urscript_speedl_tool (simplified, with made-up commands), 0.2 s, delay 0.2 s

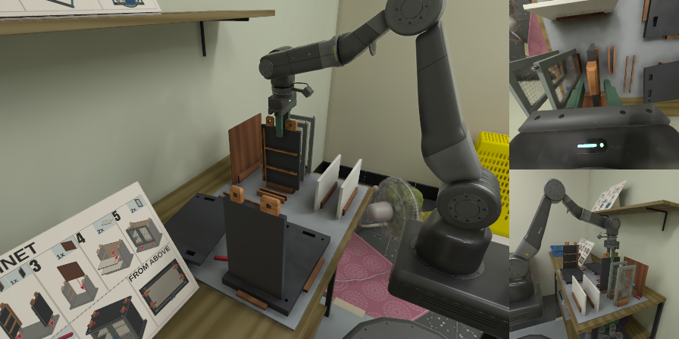R 88 367 944, 3 100 5, -52 6 -85, 36. Base. Camera 614, -1 48 88, 100 2 0

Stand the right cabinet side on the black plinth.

speedl(in_tool([0.003, 0.004, 0.012, 0.00, 0.00, 0.00]), a=5)
rq_move(172)
set_base([0.000, 0.000, 0.00])
